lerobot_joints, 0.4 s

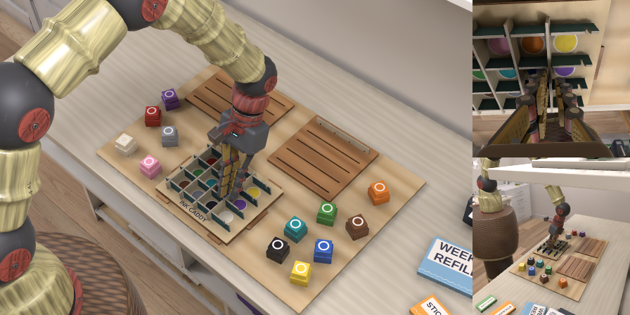R joints 31 29 38 84 0 49 1, 441 -247 880, -29 18 -94, -53 -85 0, 10. Torso joints 308. Base. Camera -449 -526 2109, 61 18 -77, 20 -98 -7
{"j1.pos": 31.3, "j2.pos": 28.9, "j3.pos": 38.1, "j4.pos": 83.8, "j5.pos": 0.5, "j6.pos": 48.9, "j7.pos": 0.6, "grip.pos": 8, "t1.pos": 308.5, "forward.pos": 0.0, "left.pos": 0.0, "turn_left.pos": 0.0}

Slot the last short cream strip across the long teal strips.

{"j1.pos": 30.7, "j2.pos": 28.2, "j3.pos": 34.9, "j4.pos": 81.8, "j5.pos": -2.9, "j6.pos": 54.8, "j7.pos": -4.9, "grip.pos": 8, "t1.pos": 308.6, "forward.pos": 0.1, "left.pos": 0.0, "turn_left.pos": 0.0}
